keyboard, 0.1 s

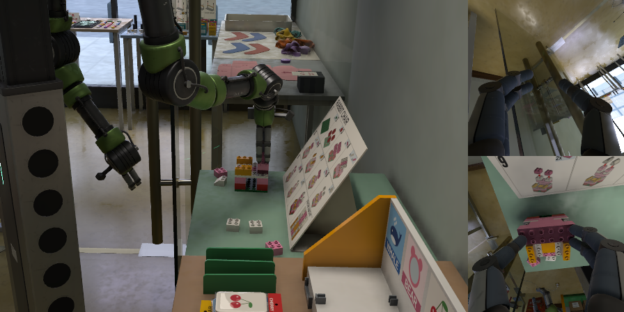R 96 569 1451, 2 100 -1, -7 -1 -100, 67, tips 0 -40 145, 12 45 146, -12 45 145. L -326 712 1569, 8 78 62, -67 -42 61, 41, tips 0 29 145, 12 -28 147, -12 -28 147. Base. Camera 1436, 1 37 93, 100 -2 0

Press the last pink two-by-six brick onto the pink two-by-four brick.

R> d1 r3 w1 x15
